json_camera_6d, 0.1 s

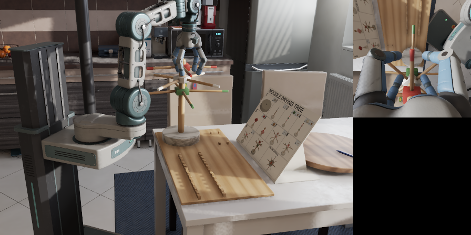R 49 -199 1483, -1 94 34, -85 -19 50, 75, tips 0 -47 157, 46 0 157, 0 47 157, -47 0 157. Base. Camera 1439, 1 -94 -34
{"arm": {"position": [0.049, -0.199, 1.483], "rotation": [-0.534, 0.282, -0.797, -0.845, -0.186, 0.501], "gripper": 0.075, "thumb": [0.000, -0.047, 0.157], "index": [0.046, 0.000, 0.157], "middle": [0.000, 0.047, 0.157], "ring": [-0.047, 0.000, 0.157]}, "base": [0.000, 0.000, 0.000]}

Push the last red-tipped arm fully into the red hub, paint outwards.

{"arm": {"position": [0.050, -0.202, 1.483], "rotation": [-0.534, 0.282, -0.797, -0.845, -0.186, 0.501], "gripper": 0.076, "thumb": [0.000, -0.047, 0.157], "index": [0.047, 0.000, 0.157], "middle": [0.000, 0.048, 0.157], "ring": [-0.047, 0.000, 0.157]}, "base": [0.000, 0.000, 0.000]}
